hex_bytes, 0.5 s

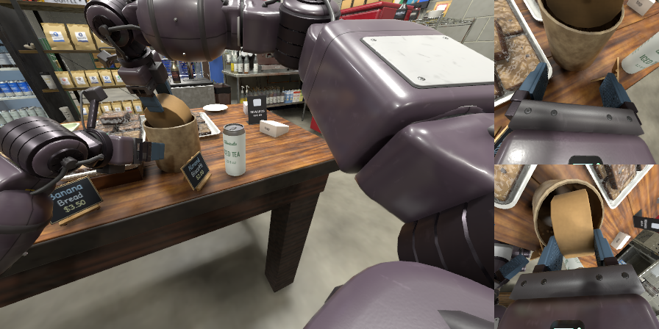R -234 109 490, 6 91 42, 16 -42 89, 52. L -254 197 374, 18 47 87, 98 1 -21, 88. Camera 1339, 0 54 84, 100 0 0

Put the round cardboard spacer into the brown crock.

7F5732ADA9578037FD8018457E3846800800800105
